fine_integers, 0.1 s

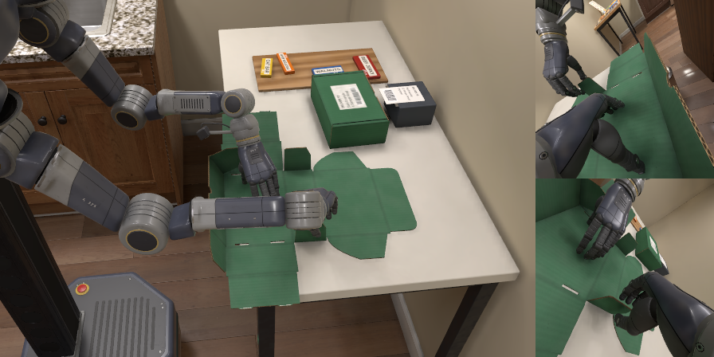R 659 -186 62, 27 3 -96, 17 98 8, 26, tips 15 26 124, 21 67 126, 4 67 125, -12 68 122, -28 70 110. L 530 -35 14, 2 -2 -100, -28 96 -3, 96, tips 15 14 122, 21 -106 124, 2 -112 124, -13 -107 121, -27 -101 104. Base. Camera 456 -930 973, 9 70 -71, 99 -12 0
65891,-18607,6198,2634,28586,829,2579,1464,2649,12427,2113,6721,12561,423,6734,12486,-1242,6778,12175,-2763,7023,10954,52963,-3513,1366,-4340,30910,-366,9600,1524,1383,12233,2142,-10565,12426,185,-11187,12416,-1276,-10700,12115,-2698,-10120,10388,0,0,0

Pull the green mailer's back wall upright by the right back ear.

66027,-18632,6063,2634,28610,826,1791,1464,3149,12427,2113,6121,12561,423,6334,12486,-1242,6278,12175,-2763,6523,10954,52714,-3343,-264,-4358,31112,30,9279,1424,883,12333,2134,-10518,12496,185,-10887,12616,-1271,-10703,12111,-2775,-10404,10164,-3,5,2
